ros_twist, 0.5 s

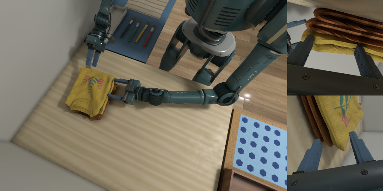R 493 -321 76, 80 36 -48, 43 20 88, 50. L 506 -153 57, 42 -89 -18, 90 43 0, 74. Base. Camera 631 146 684, -29 -25 -93, -68 74 1

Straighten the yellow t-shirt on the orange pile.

right_twist: {linear: {x: -0.006, y: 0.002, z: 0.012}, angular: {x: -0.01, y: 0.07, z: 0.04}}
right_gripper: {position: 0.053}
left_twist: {linear: {x: -0.004, y: 0.006, z: 0.000}, angular: {x: 0.00, y: 0.00, z: 0.00}}
left_gripper: {position: 0.074}
cmd_vel: {linear: {x: 0.000, y: 0.000}, angular: {z: 0.000}}
